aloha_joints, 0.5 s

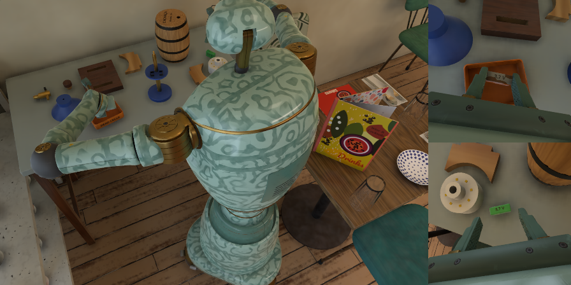R joints 88 41 -84 48 -100 107 -134, 590 -320 882, -14 48 -87, 97 26 -1, 66. L joints 87 63 -97 113 -144 49 33, 564 256 874, 60 -25 -76, -38 -93 0, 43. Torso joints 274. Base. Camera -384 491 1850, 45 -38 -81, -63 -78 2
[1.526, 1.104, -1.701, 1.971, -2.517, 0.853, 0.567, 0.39, 1.537, 0.721, -1.462, 0.845, -1.744, 1.863, -2.345, 0.60, 0.274, 0.000, 0.000, 0.000]

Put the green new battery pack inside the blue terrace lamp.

[1.461, 1.086, -1.698, 1.929, -2.562, 0.799, 0.602, 0.30, 1.455, 0.701, -1.433, 0.889, -1.730, 1.751, -2.262, 0.60, 0.274, 0.000, 0.000, 0.000]
